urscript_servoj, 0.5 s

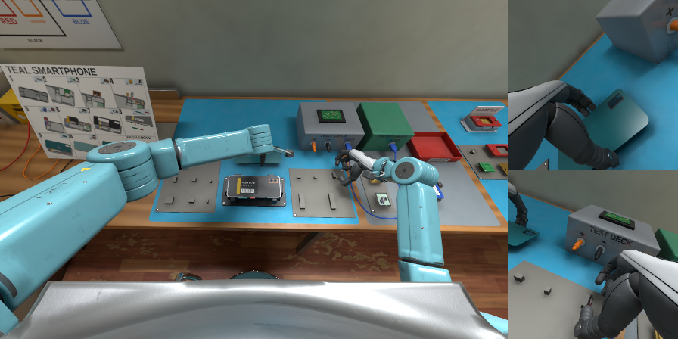R joints 8 13 12 102 39 -70 0, 476 -272 27, 1 43 -90, 100 -4 -1, 26, tips 16 19 106, 16 75 108, 7 43 74. L joints 66 3 -88 68 22 -67 78, 558 -26 24, 2 0 -100, -100 1 -2, 72, tips 16 -1 124, 21 -88 125, 4 -89 125. Torso joints 306. Base. Head 0 58. Camera 138 0 587, 53 0 -85, 0 -100 0
servoj([0.1409, 0.2256, 0.2156, 1.7745, 0.6840, -1.2193, 0.0064]) # right
rq_move(187) # right
set_thumb([0.016, 0.019, 0.106]) # right
set_index([0.016, 0.075, 0.108]) # right
set_middle([0.007, 0.043, 0.074]) # right
servoj([1.1443, 0.0600, -1.5380, 1.1884, 0.3918, -1.1625, 1.3648]) # left
rq_move(64) # left
set_thumb([0.016, -0.001, 0.124]) # left
set_index([0.021, -0.088, 0.125]) # left
set_middle([0.004, -0.089, 0.125]) # left
set_torso([0.306])
set_base([0.000, 0.000, 0.0000])
set_head([0.0013, 1.0126])

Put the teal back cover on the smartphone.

servoj([0.1404, 0.2254, 0.2156, 1.7735, 0.6843, -1.2181, 0.0055]) # right
rq_move(188) # right
servoj([1.1747, 0.1619, -1.5476, 1.5235, 0.3942, -1.3823, 1.4663]) # left
rq_move(104) # left
set_thumb([0.016, -0.012, 0.125]) # left
set_index([0.021, -0.082, 0.125]) # left
set_middle([0.004, -0.085, 0.124]) # left
set_base([0.000, 0.000, 0.0001])
set_head([0.0020, 1.0100])
